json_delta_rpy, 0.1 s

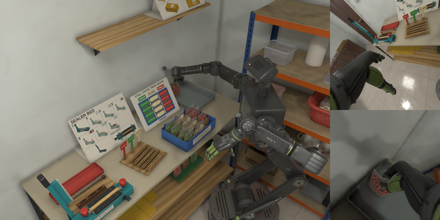R 476 -683 107, 19 -16 -97, -49 -87 5, 3, tips 15 37 125, 21 56 125, 5 55 125, -10 40 66, -21 39 59. L 308 358 345, 0 0 -100, -100 0 0, 96, tips 15 12 123, 21 -106 124, 4 -106 125, -13 -107 122, -28 -104 102. Base. Camera 554 1342 1361, 1 -80 -60, -100 2 -4

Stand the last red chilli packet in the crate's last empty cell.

{"right": {"grip": 0.01}}
